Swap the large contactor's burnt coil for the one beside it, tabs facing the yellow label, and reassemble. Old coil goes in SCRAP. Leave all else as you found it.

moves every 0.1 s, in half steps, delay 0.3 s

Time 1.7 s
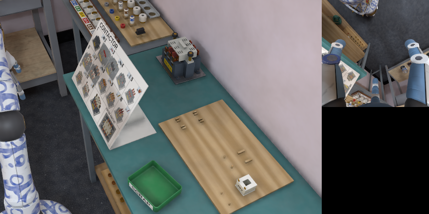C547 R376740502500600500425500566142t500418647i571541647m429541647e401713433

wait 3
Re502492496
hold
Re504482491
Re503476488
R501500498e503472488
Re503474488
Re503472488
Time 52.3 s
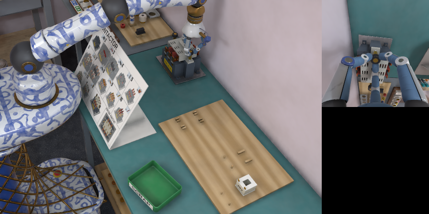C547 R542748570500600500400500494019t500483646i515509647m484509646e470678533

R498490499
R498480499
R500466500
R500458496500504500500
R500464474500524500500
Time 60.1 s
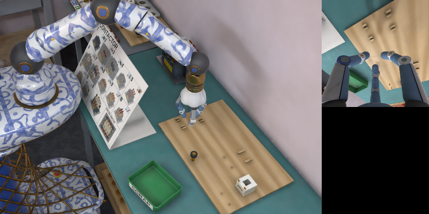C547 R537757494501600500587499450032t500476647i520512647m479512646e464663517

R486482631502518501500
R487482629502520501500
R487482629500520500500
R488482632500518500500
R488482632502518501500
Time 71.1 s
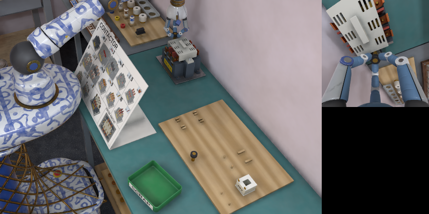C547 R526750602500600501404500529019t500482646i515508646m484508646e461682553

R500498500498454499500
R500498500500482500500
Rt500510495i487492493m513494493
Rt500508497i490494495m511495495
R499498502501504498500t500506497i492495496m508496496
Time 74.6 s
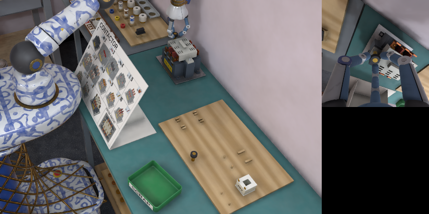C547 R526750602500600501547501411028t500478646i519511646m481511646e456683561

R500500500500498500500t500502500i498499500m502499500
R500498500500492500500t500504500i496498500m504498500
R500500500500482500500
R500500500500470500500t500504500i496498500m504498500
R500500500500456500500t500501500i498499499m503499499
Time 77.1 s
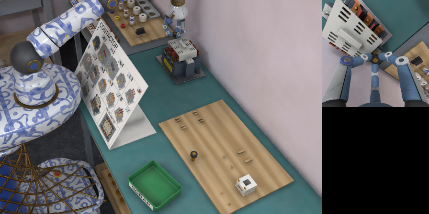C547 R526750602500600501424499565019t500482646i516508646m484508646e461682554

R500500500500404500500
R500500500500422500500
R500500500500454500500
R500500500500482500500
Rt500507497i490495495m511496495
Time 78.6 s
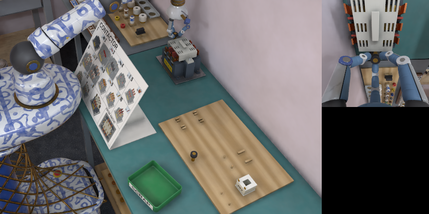C547 R526750602500600500404500526025t500479646i518509646m482509646e461682553

R500500500500614500500i501501500
R500500500500616500500t500499500i501501500
R500500500502616501500i501501500m499501500
R500500500502614501500
R501498498500614500500
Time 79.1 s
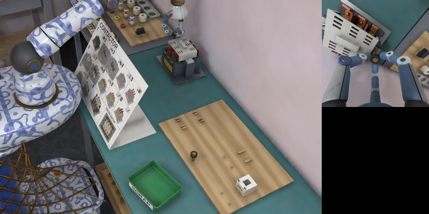C547 R526750602500600500475500597026t500479646i519510646m481510646e460682555

R501498498500614500500t500499501m500501500
R500500500501614498500
R498498499501614498500
R498498499502616501500e490502513
R500500500502616501500
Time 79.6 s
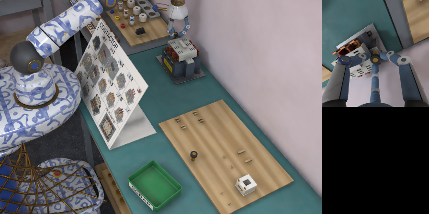C547 R526750602500600500572500569029t500477647i519511647m481511646e459682557

R502500501500614500500
R500498500501614498500
R500500500501614498500
R498500499502612501500
R500500500502598501500
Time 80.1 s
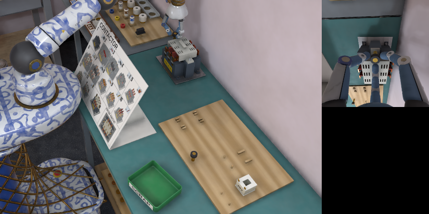C547 R526750602500600500596500471029t500477647i519511647m481511646e457683560

R501500498500580500500
R500498500500546500500
R500498500501516498500
hold
R500500500500500500500
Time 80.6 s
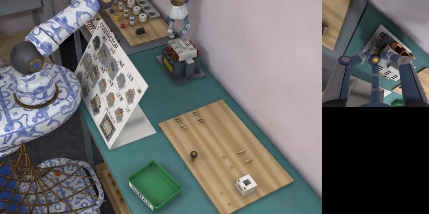C547 R526750602500600501548501412029t500477647i519511647m481511646e456684561

hold
hold
R498498499500492500500t500504500i498499500m502499500
R498500499500482500500t500506500i496498500m504498500
R500500500500468500500t500506500i496498500m504498500
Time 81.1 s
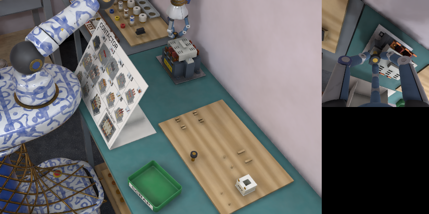C547 R526750602500600501547501411029t500477647i519511647m481511646e456684561

R500500500500456500500t500506500i496498500m504497500
R501500498498438499500t500503498i497498498m503498498
R501500498498418499500t500508496i491494495m510495495
R501500498500404500500t500512493i485491491m516492491
R501498498499394502500t500514493i485490491m517492491
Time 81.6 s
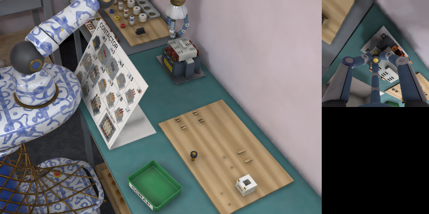C547 R526750602500600501574500433021t500483648i516510647m483509647e456683561

R500498500498390499500
R502498501500390500500t500513494
R502498501500390500500i485491492
R502498501500390500500
R500498500498390499500
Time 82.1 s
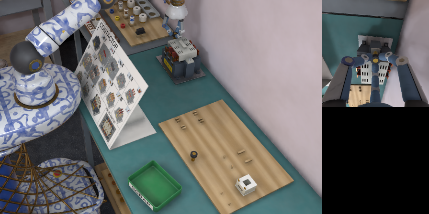C547 R526750602500600501598500521019t500483646i515509646m484509646e457682558

R500498500498390499500
R500498500500390500500
R500498500499390502500
R499498502497390501500e503506499
R499498502500390500500
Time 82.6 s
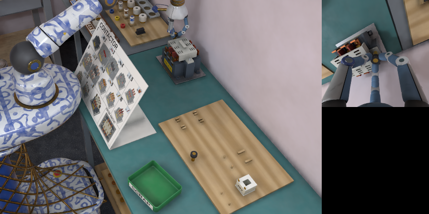C547 R526750602500600501534499594019t500483646i516509646m484509646e459681556

R499498502500390500500
R500498500500390500500
R499498502500390500500
R499498502500390500500
R499498502498390499500
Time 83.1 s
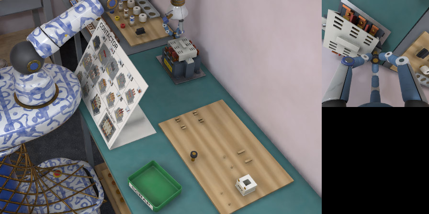C547 R526750602500600501438499578019t500483647i516509646m484509646e460682554

R497500501498392499500
R497500501500404500500
R498498499500422500500
R498498499500454500500
hold
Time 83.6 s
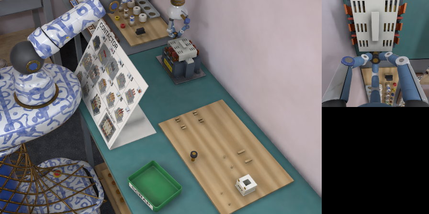C547 R526749602500600501400500493019t500483647i516509646m484509646e462682552

hold
hold
R497500501500516500500t500507497i492496496m508496496
R498500499500534500500t500501500i499500500m501500500
R498498499500554500500t500499500i500501500m499500500
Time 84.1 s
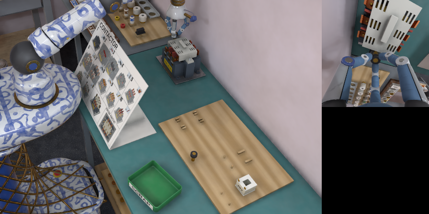C547 R526749602500600501404501473019t500483647i516509646m484509646e462682552

R498500499500570500500t500499500i501501500m498500500
R500500500502590501500t500498499i501502499m498501499
R501500498502606501500t500498499i502502500m497501500
R500498500500614500500m498501500
R500498500500614500500t500498500i501501500m499500500
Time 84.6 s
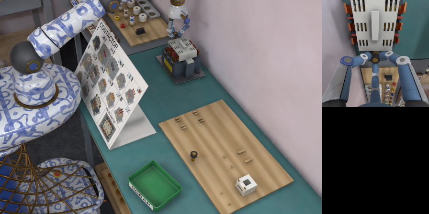C547 R526749602500600501404500526024t500480647i518509646m483510646e461682553

R500500500500614500500m500501500
R500500500502614501500
R500500500502616501500m500501501
R500498500500616500500i500500501
R500500500500614500500e488502514
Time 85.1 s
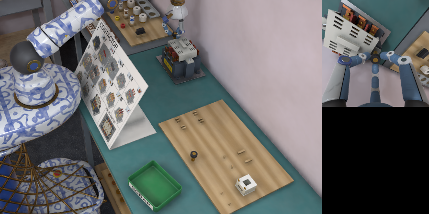C547 R526749602500600501475499597028t500478647i519511646m481511646e460682555

R500500500501614498500
R500498500501614498500
R501498498502614501500
R501500498502614501500
R498500499500616500500
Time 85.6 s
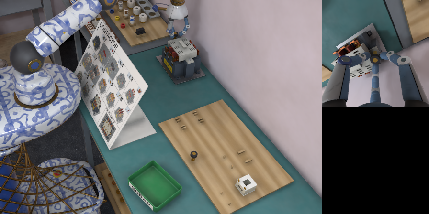C547 R526749602500600500572499569029t500478647i519511647m481512647e458682558

R497498501500616500500
R500498500503614499500
R501500498501614498500
R500498500500612500500
R499498502502598501500
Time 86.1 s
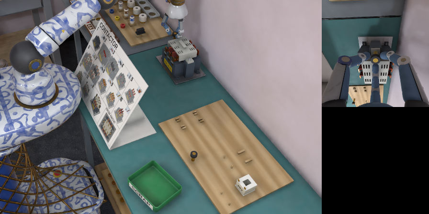C547 R526749602500600501596500471029t500478647i519511647m481512647e457683560

R500500500503580499500
R501500498501546498500
R500500500500516500500
hold
hold
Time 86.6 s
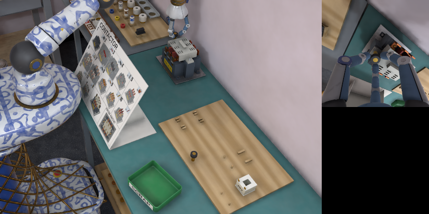C547 R526749602500600501548501412029t500478647i519511647m481512647e456683561

R500500500500492500500t500503500i497498500m503498500
R500500500500482500500t500505500i495497500m505497500
R501500498498470499500t500505500i495497500m505497500
R500498500498456499500t500505500i494497499m501499499
R500500500500436500500t500503498i495497497m505497497
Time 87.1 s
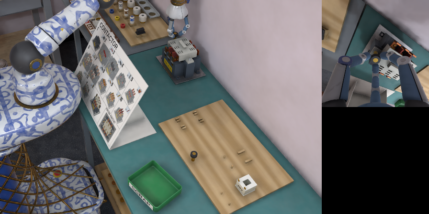C547 R526750602500600501552501415024t500480647i517510647m483510647e456683561

R501500498499418502500t500508496i490493494m512494494
R499498497499404502500t500512493i485490490m518491490
R498498499500394500500t500513493i484490490m518491490
R498498499500390500500t500513494i484490491
R500498500498390499500m517491491
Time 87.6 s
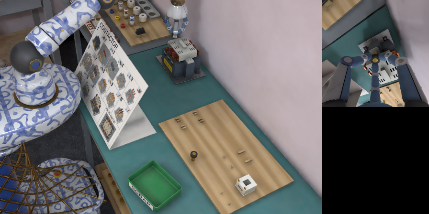C547 R526750602500600501592500462019t500482646i515509646m484509647e457683560

R500498500498390499500t500512495
R500498500500390500500
R501498498499390502500e502504496
R501498498499390502500
R500498500498390499500
